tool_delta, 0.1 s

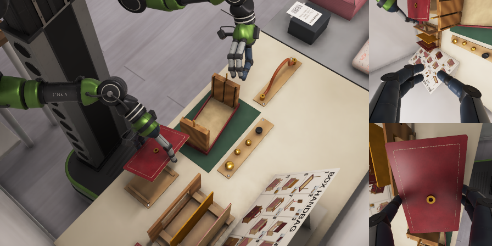R -129 1107 549, 21 95 -24, -81 30 51, 111, tips 0 -64 146, 12 64 147, -12 64 147. L 123 967 725, -13 51 -85, 50 77 38, 25, tips 0 22 146, 12 -21 146, -12 -20 146. Base. Camera 2039, -4 86 50, 100 4 0

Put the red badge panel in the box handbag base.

R469476440528506489485t500517503i500485502m500485502 L492481488503522537501t500500500i500500500m500500500 B500500500
